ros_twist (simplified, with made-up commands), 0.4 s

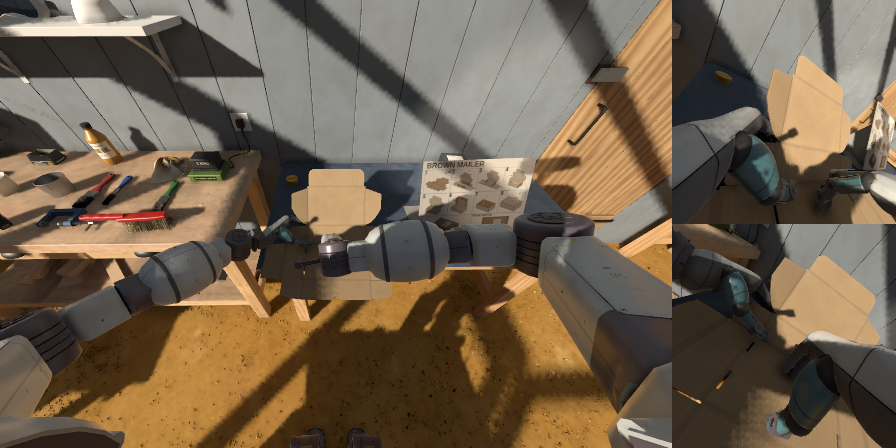R 576 18 823, 5 -1 -100, 100 0 5, 74, tips 22 10 153, 29 104 154, 6 105 154. L 679 104 843, -6 -90 -43, -100 7 -1, 56, tips 22 -24 153, 29 -99 155, 6 -102 154. Base. Head 0 49. Camera 140 0 1517, 66 0 -75, 0 -100 0

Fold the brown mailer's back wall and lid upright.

right_twist: {linear: {x: 0.002, y: -0.001, z: -0.002}, angular: {x: 0.02, y: 0.10, z: 0.00}}
right_gripper: {position: 0.076}
right_thumb: {thumb_x: -0.003, thumb_y: -0.001, thumb_z: -0.001}
right_index: {index_x: 0.000, index_y: 0.003, index_z: 0.000}
right_middle: {middle_x: 0.000, middle_y: 0.000, middle_z: 0.000}
left_twist: {linear: {x: -0.052, y: -0.007, z: -0.009}, angular: {x: 0.23, y: -0.44, z: 0.17}}
left_gripper: {position: 0.076}
left_thumb: {thumb_x: 0.000, thumb_y: 0.003, thumb_z: -0.001}
left_index: {index_x: 0.003, index_y: -0.012, index_z: 0.000}
left_middle: {middle_x: 0.000, middle_y: -0.003, middle_z: 0.000}
cmd_vel: {linear: {x: 0.000, y: 0.000}, angular: {z: 0.000}}
head: {pan: 0.00, tilt: 0.00}
